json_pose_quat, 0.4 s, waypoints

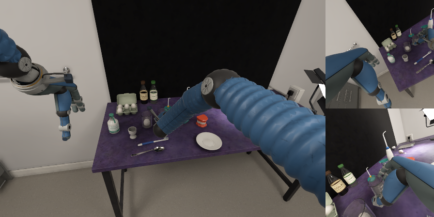R 995 -177 66, 79 21 -57, 34 -93 12, 88, tips 27 18 198, 42 132 200, 11 132 200, -18 65 106. L 691 253 305, 0 0 -100, -100 0 0, 154, tips 27 17 196, 37 -167 198, 7 -168 200, -22 -169 194. Camera 112 -14 690, 83 -14 -53, -17 -99 0
{"right": {"position": [0.995, -0.177, 0.066], "rotation": [0.027, -0.867, -0.182, -0.463], "gripper": 0.088, "thumb": [0.027, 0.018, 0.198], "index": [0.042, 0.132, 0.200], "middle": [0.011, 0.132, 0.200], "ring": [-0.018, 0.065, 0.106]}, "left": {"position": [0.691, 0.253, 0.305], "rotation": [0.000, -0.707, 0.707, 0.001], "gripper": 0.154, "thumb": [0.027, 0.017, 0.196], "index": [0.037, -0.167, 0.198], "middle": [0.007, -0.168, 0.200], "ring": [-0.022, -0.169, 0.194]}}

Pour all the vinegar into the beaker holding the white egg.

{"right": {"position": [0.998, -0.176, 0.062], "rotation": [0.027, -0.866, -0.182, -0.465], "middle": [0.011, 0.131, 0.200], "ring": [-0.018, 0.065, 0.107]}, "left": {"position": [0.691, 0.254, 0.305]}}
